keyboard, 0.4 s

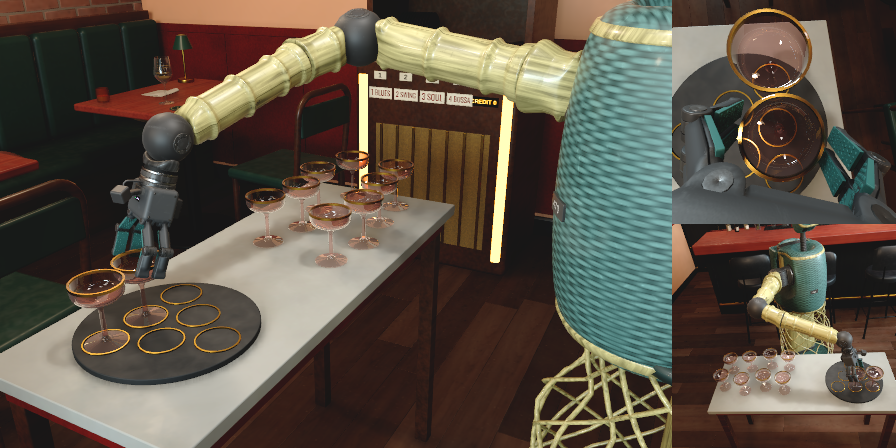R -361 500 1044, -29 93 -22, -60 0 80, 102. Base. Camera 621, -1 38 92, 100 2 0

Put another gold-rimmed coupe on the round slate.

> d1 r9 x1
